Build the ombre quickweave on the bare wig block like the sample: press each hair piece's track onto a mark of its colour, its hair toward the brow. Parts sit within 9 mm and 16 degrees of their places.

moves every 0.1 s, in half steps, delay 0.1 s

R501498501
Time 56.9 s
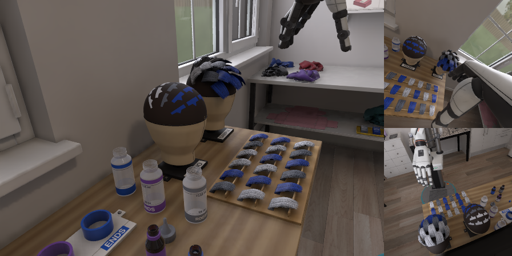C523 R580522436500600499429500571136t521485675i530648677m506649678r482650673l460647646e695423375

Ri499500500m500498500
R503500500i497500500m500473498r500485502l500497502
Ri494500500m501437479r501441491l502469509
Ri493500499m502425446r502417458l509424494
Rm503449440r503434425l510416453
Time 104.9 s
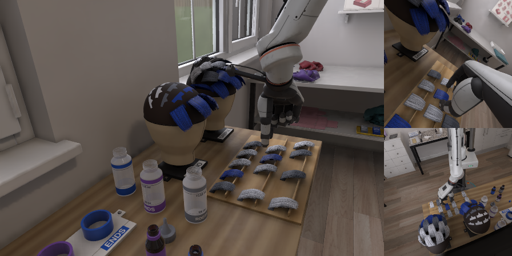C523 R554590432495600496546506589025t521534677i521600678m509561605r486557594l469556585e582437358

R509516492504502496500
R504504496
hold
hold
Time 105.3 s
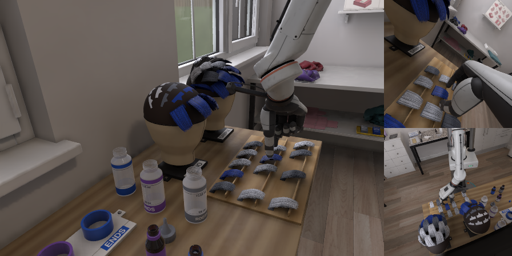C523 R557596430499600500548500588025t521534677i521600678m509561605r486557594l469556585e578440361

hold
hold
R507514507
R511530517
R510538513
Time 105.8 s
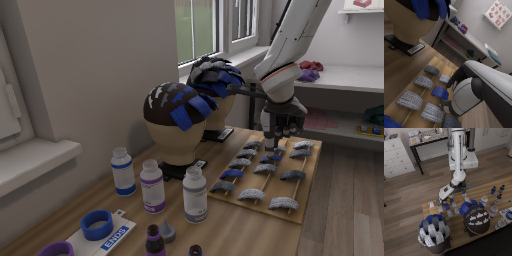C523 R558598431500600500548500588025t521534677i521600678m509561605r486557594l469556585e578441362

R504534504501502501500t501503500i500498500
R501522499t500505500i500492500
R500510500i500490500
Rt500504500i500495500
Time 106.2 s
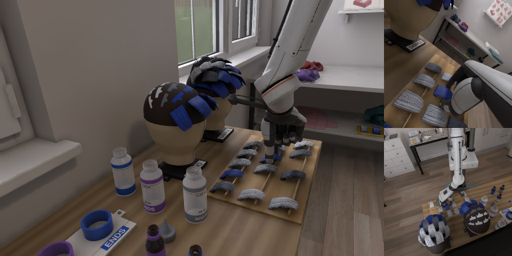C523 R558605433499600500548500587020t521537677i522595678m509561605r486557594l469556585e575446367

Rt500501500
Rt501507498i501494498m500500498r500500498l501500498
R501496499t501512497i501489497m500499495r500500496l501501496
R503472497501500501500t501513497i501487497r500500496
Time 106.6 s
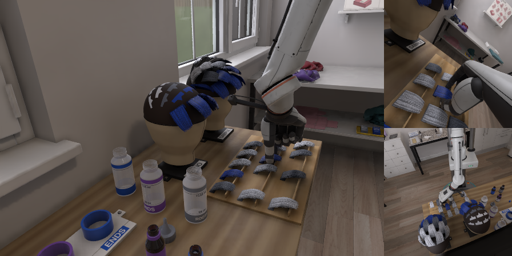C523 R558605433499600500549500587017t521538676i522593678m509562604r486557593l470556584e575447367

R503444497501500504500t501513497m500500495r500500496l501501496
R499420496506500511500i502487497m500500495r500500496l501501497
R493406493508500517500m500500496r500501496l501501497
R486402489510500518500m500500496r500501496l500501497
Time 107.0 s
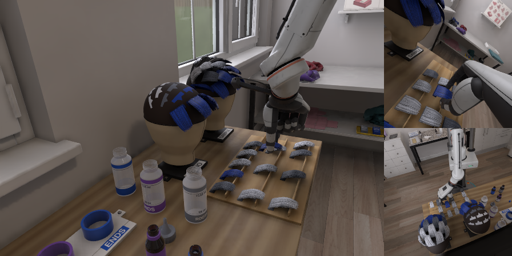C523 R558594433495600503549500587016t521539676i521592678m509561598r486557588l470557579e581439361

R476402487511500520500m500500496r500501496l500500497
R465406484511500520500m500500496r499501496l500501497
R456410481510500521500m500501496r499501496l500501497
R448416481510500521500
